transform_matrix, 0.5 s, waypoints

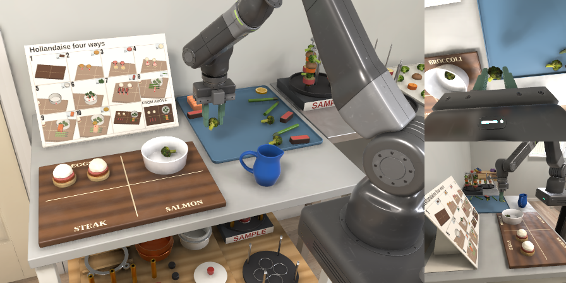R 562 189 98, 0 -1 -100, -4 -100 1, 33. Base. Camera -384 551 696, 78 -30 -55, -34 -94 3
matrix: 0.999 -0.035 0.000 0.562 -0.035 -0.999 -0.006 0.189 0.001 0.006 -1.000 0.098; gripper: 0.033
base: 0.000 0.000 0.000

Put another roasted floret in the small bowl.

matrix: 0.853 0.522 -0.002 0.526 0.522 -0.853 -0.003 0.275 -0.003 0.002 -1.000 0.097; gripper: 0.032
